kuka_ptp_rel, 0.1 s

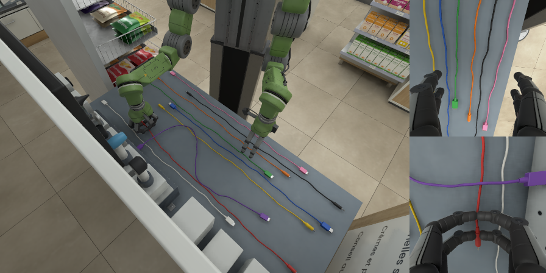R joints 4 -4 19 88 134 129 153, 453 -226 22, 0 0 -100, 92 -40 0, 0, tips 19 -7 130, 18 5 130, -18 10 129, -18 -10 129. L joints 9 -5 -8 129 114 155 90, 350 238 68, 0 0 -100, -96 26 0, 126, tips 18 74 147, 18 -74 147, -18 -74 147, -18 74 147. Torso joints 835. Base. Camera 843 216 821, -48 -20 -85, -39 92 1

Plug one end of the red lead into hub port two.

R: PTP_REL {A1 -1.26, A2 0.06, A3 1.25, A4 -0.21, A5 -1.20, A6 1.87, A7 -3.56}
R: GRIP(0.2)
